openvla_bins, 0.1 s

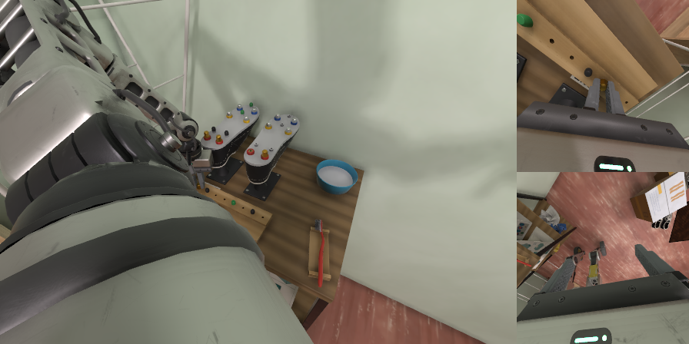R 431 281 90, 0 72 70, 53 59 -61, 110. L -188 38 668, 0 72 69, -100 1 -1, 12. Base. Head 58 44. Camera 527, 0 -72 -70

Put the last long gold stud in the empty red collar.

128 128 128 128 128 128 255 128 128 128 128 128 128 0 128 128 128 128 128
